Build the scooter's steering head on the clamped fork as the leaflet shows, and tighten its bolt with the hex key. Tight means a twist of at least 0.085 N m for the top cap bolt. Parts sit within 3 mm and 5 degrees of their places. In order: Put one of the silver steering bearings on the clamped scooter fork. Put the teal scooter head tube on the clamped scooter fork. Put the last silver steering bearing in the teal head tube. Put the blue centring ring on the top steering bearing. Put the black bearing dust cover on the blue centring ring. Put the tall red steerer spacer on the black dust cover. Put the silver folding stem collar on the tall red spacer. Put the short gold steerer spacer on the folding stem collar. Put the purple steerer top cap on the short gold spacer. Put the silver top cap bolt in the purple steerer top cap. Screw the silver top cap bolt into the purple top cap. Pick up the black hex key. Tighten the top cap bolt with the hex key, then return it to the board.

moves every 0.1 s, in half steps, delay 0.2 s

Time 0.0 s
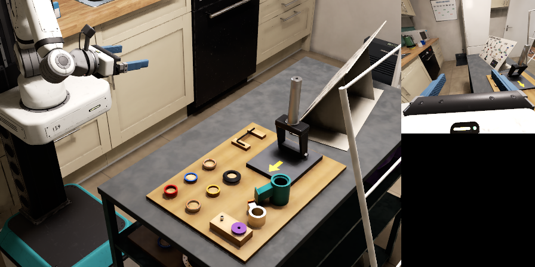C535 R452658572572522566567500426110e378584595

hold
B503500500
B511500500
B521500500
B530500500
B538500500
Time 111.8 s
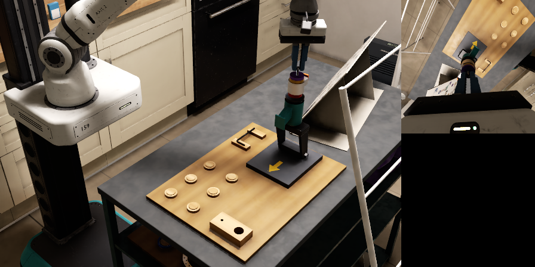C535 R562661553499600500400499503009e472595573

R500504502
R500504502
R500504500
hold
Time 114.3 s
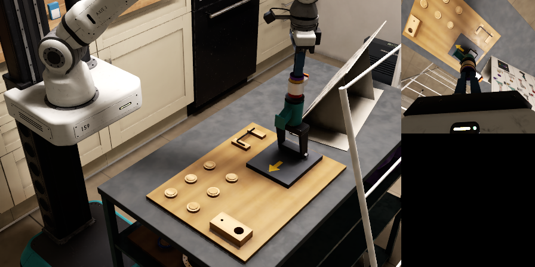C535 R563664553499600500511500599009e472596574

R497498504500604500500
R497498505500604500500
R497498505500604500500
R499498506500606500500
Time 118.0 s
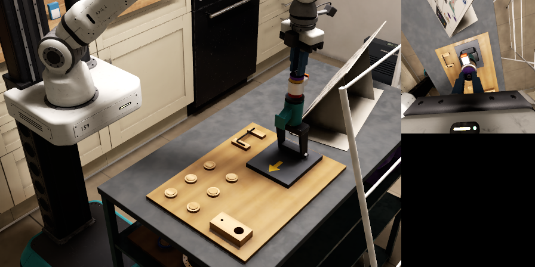C535 R562664554499600501565501424017e472596573

R500498500502390498500
R500500500502388498500
R498498500502388500500
R498500500502390500500
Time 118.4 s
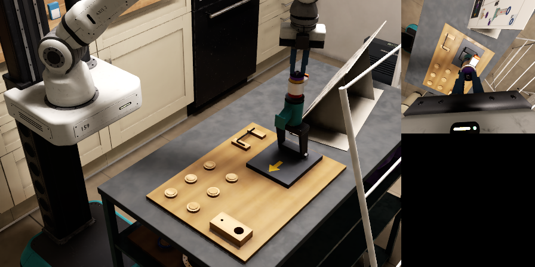C535 R563664554499600501600501495017e473596573

R500500500502390500500
R500498500502390500500
R500498502502388498500
R500500500502388498500
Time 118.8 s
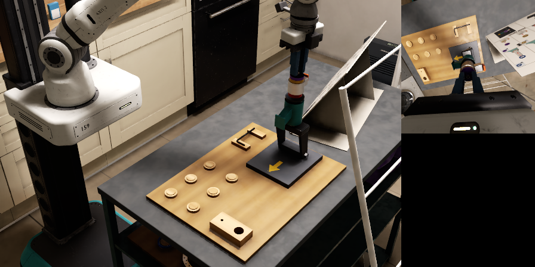C535 R562664553499600501572500570017e473596573

R500498500500390500500
R500498500500390500500
R500500500502390500500
R498500500502390498500
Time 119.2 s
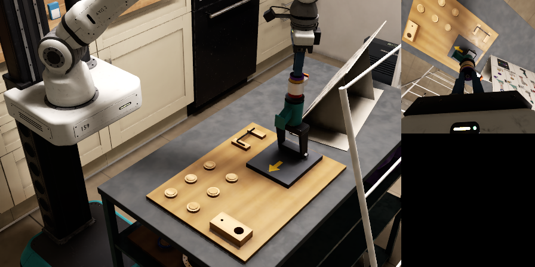C535 R562663553499600501498499600017e473596573

R500500500502388498500
R500498500502388500500
R500498500502390500500
R500498500502390498500
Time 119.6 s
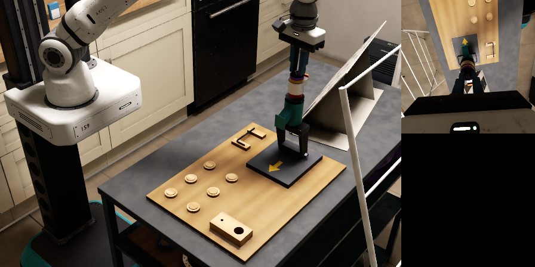C535 R562663553499600501426499567017e472596573

R498498500500390498500
R500500500500390498500
R500500502502388500500
R500500500502388500500
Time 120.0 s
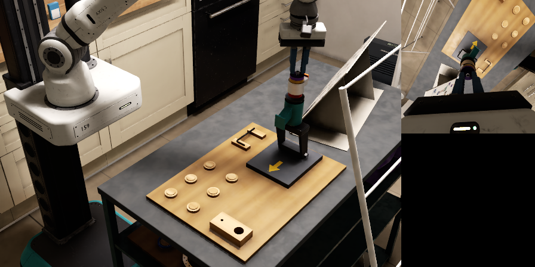C535 R562663553499600501400499492017e472595573

R500498500502390500500
R500498500500418500500
R500500500500462500500
hold
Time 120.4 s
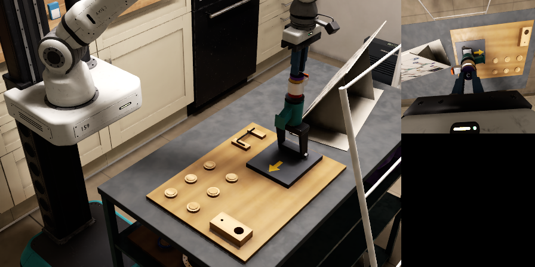C535 R562663553499600501438500421017e473596573

R498500500500500500490
hold
hold
hold
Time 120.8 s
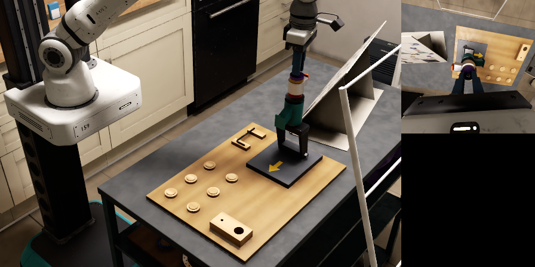C535 R562663553499600500452500412017e472596573

hold
R502498502500528498500
R502498502500572500497
R502500502498602500500
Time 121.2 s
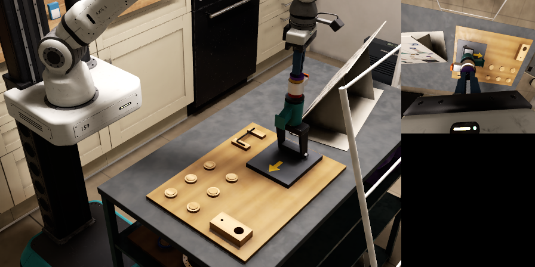C535 R562663553499600500452500412008e472595573

R502500502498610500500
R500500502498612500500
R500500502498612500500
R500500502498612500500
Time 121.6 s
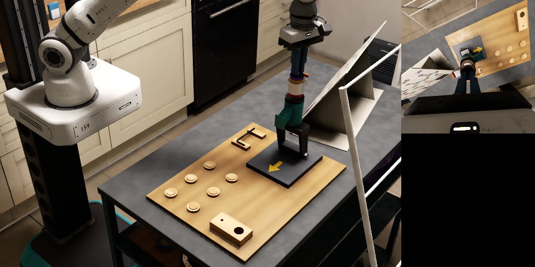C535 R562663553499600500409499458008e472595574

R500500502500610500500
R498500502500610502500
R498500502498610502500
R498500502498612502500
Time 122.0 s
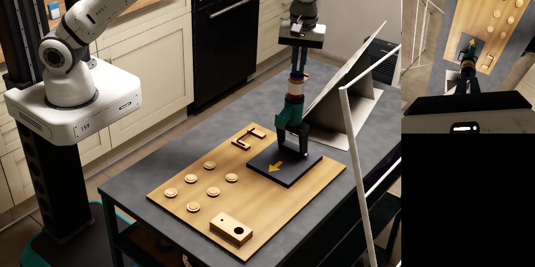C535 R563663553499600500408499538008e472595573

R498500502500612500500
R498500502500610500500
R497500504500610502500
R497500504500610502500
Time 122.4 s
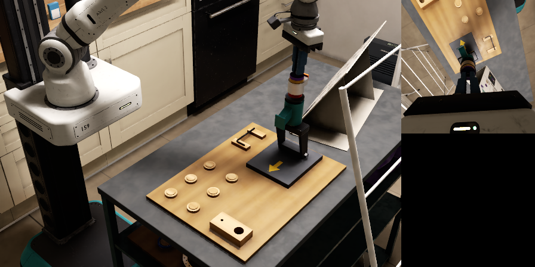C535 R563663553499600501465499594008e473596573

R497500504498610502500
R497500504498612502500
R497500505500612500500
R497500505500610500500
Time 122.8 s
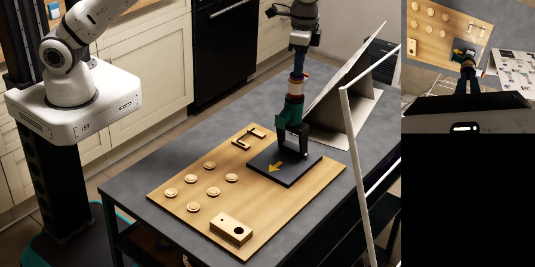C535 R563663553499600500544500590008e473596573

R497500505500610500500
R499500506500610502500
R499500506500610502500
R499500506500610500500
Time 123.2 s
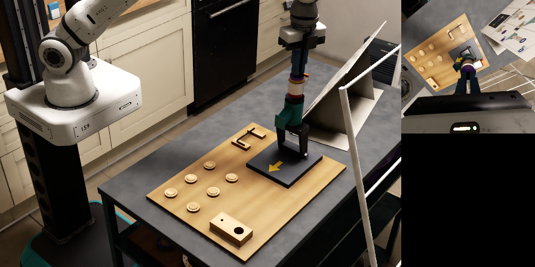C535 R563663553499600501596500529008e472596573

R499500506498612500500
R501500506498612500500
R501500506500610500500
R501500504500610500500
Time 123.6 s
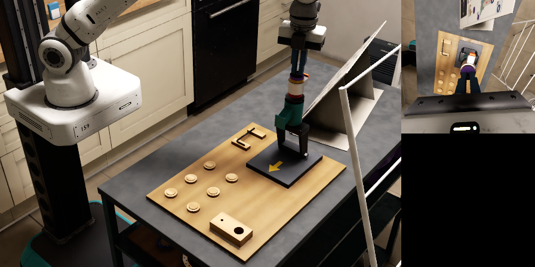C535 R562663553499600501587501450008e472595573

R501500504500610500500
R501500504500582500500
R501500504500538500500
R501500504500510500500
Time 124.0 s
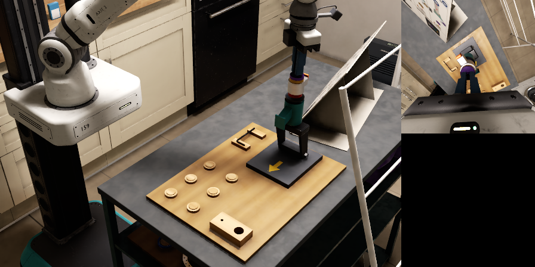C535 R562663553499600501523501403008e472595573

hold
R500500502500500500500
hold
hold
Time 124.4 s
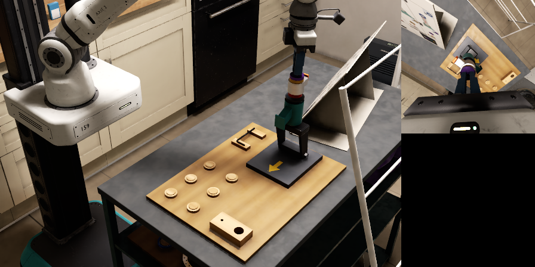C535 R562663553499600501505501400008e472596573

hold
hold
R500500500500500500500
hold
hold
hold
R500500500500500500509
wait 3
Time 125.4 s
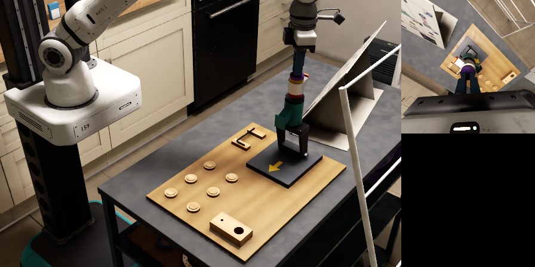C535 R562663553499600500505500400008e472596573

R500498502500484500500
R500498502502444498500
R502500502502406498500
R500500502502392500500
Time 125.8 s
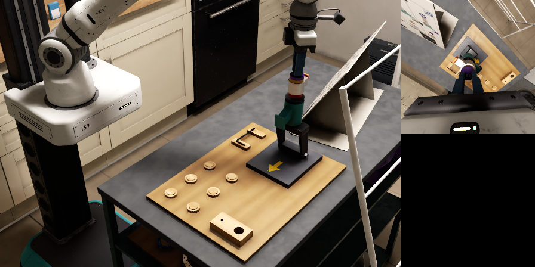C535 R562664553499600500509501400017e472596573

R500500502502390500500
R500500500502390500500
R500500500502388500500
R500500500502388500500
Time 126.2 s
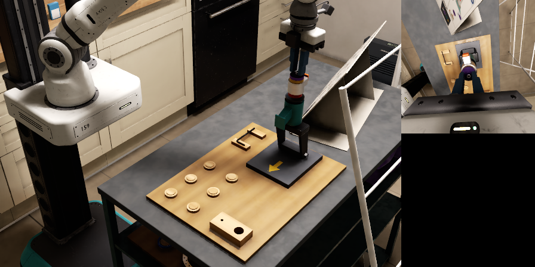C535 R562664554499600501574501433017e472596573

R500500500502390500500
R498498500502390498500
R500500500502390498500
R500500500502388500500
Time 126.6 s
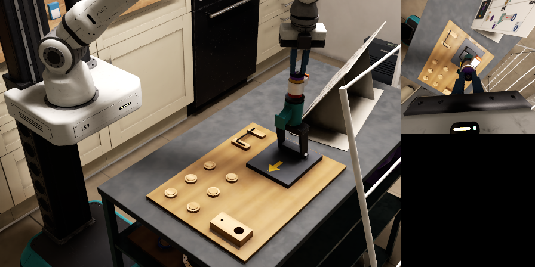C535 R562664554499600501600501508017e473596573

R500500500502388500500
R500500500502390500500
R498498500500390500500
R500500500500390500500
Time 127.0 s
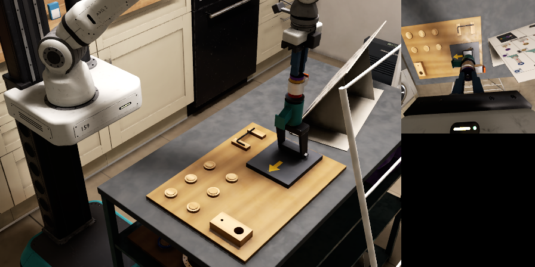C535 R563664554499600501562500578017e473596573

R500500500502390500500
R500500500502388500500
R500500500502388498500
R500498502502390498500
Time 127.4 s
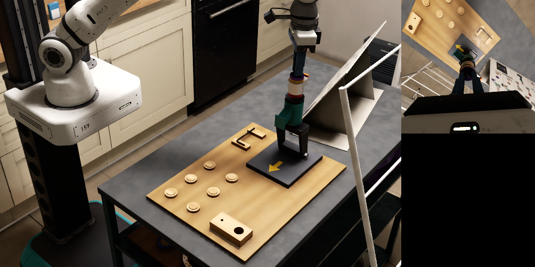C535 R562664553498600500486500599017e473596573

R498500500502390500500
R498500500502390500500
R500500500502390500500
R500500500500388500500
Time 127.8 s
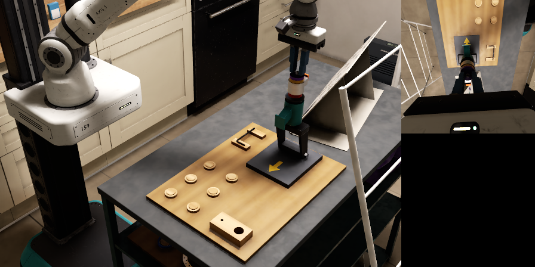C535 R562664554499600500418499557017e473596573

R500500500500388500500
R500500500502390498500
R500500500502390498500
R498500500502390500500
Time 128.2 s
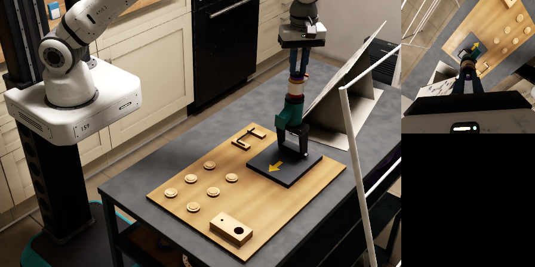C535 R562664553499600500402499479017e473596574

R500498502502402500500
R500500500500442500500
R500500500
hold
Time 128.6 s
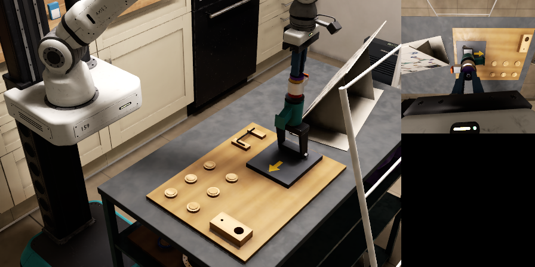C535 R562664554499600501445500416017e472596573

R500498500500500500490
hold
hold
hold
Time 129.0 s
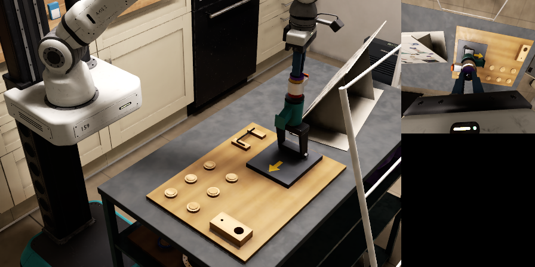C535 R563664554499600500453500412017e472595574

hold
hold
R500500502500514500497
R500500502500556500497
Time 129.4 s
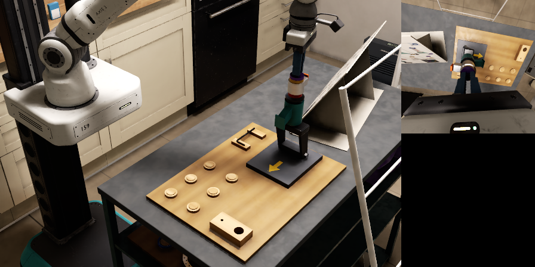C535 R562664553499600500453500412009e472595573

R500500502500592500497
R500500502498608500500
R500500502498610500500
R500500502498612500500
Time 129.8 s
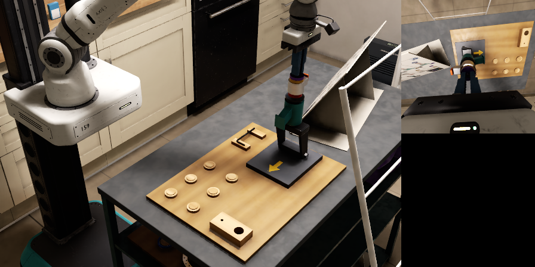C535 R562664553499600500424500434009e472596573

R500500502498612500500
R500500502498610500500
R500500502500610500500
R500500502500610500500
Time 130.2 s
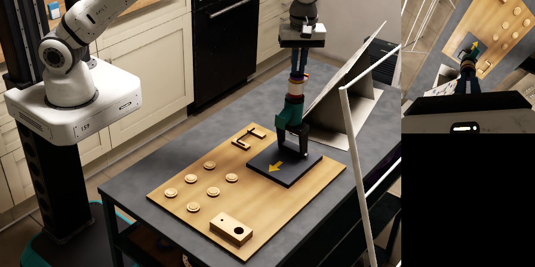C535 R562664553499600500401499511009e472595574

R500500502498612502500
R498500502498612502500
R498500502498610500500
R497500504500610500500
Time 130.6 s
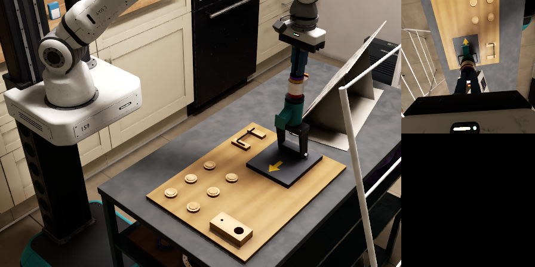C535 R563664553499600500440499580009e473596573

R497500504500610500500
R497500504498610500500
R497500504498612500500
R497500504500612500500
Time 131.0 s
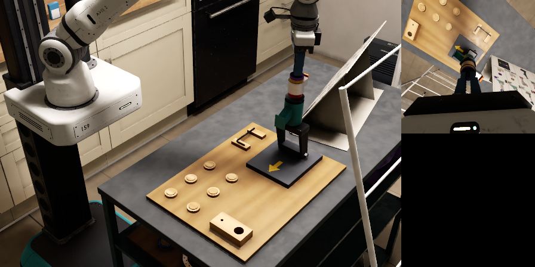C535 R563664553499600500517500599009e473596573

R497500504500610502500
R499500504500610502500
R499500504500610500500
R499500504500610500500
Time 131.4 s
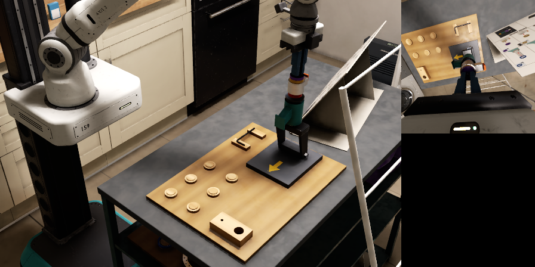C535 R563664553499600500583501555009e473596573

R499502504498612500500
R499502504498612500500
R499502504500610500500
R499502504500610500500
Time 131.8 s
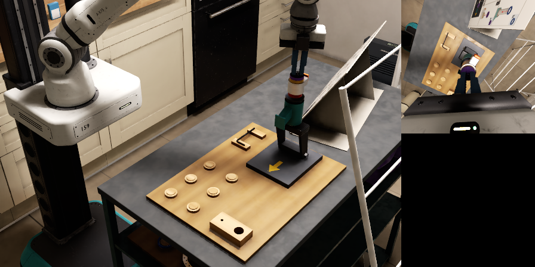C535 R562664553499600501597501477009e473596573

R499502504498610500500
R499502504498610500500
R499502504500598500500
R499502504500558500500
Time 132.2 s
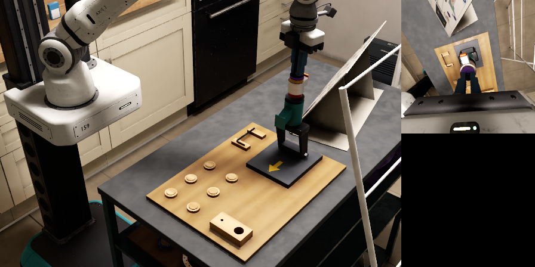C535 R562664553499600501550501413009e472595573

hold
hold
R500500502500500500500
hold
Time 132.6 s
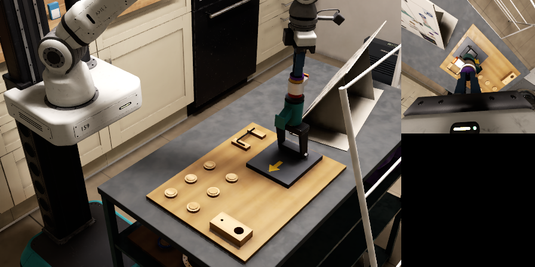C535 R562664553500600500506500400009e472595573

hold
hold
hold
R500500500500500500500
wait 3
R500500500500500500508
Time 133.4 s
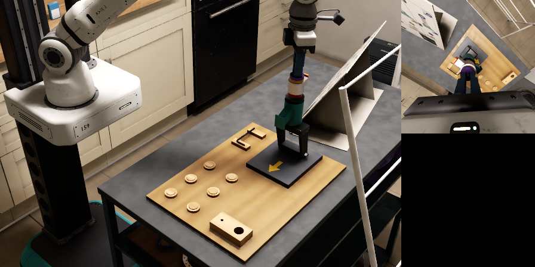C535 R562664553500600500505500400009e472595573

hold
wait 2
R500498502502480500500
R500500502502438500500
R500502502502404500500
